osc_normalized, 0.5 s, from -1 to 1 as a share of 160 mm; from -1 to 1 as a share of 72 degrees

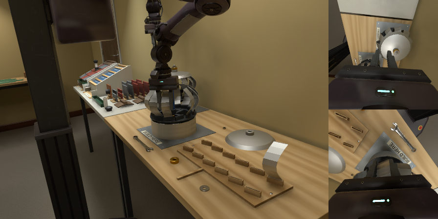R 310 -58 913, 1 0 -100, -73 68 0, 34. L 495 358 1132, 0 0 -100, 100 0 0, 22. Base. Camera -113 -897 1183, 42 86 -29, 88 -46 -8

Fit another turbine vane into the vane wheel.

[-0.116, 0.143, -0.001, 0.001, 0.001, -0.214, 0.60, 0.000, 0.000, 0.000, 0.000, 0.000, 0.000, 0.61, 0.000, 0.000, 0.000]
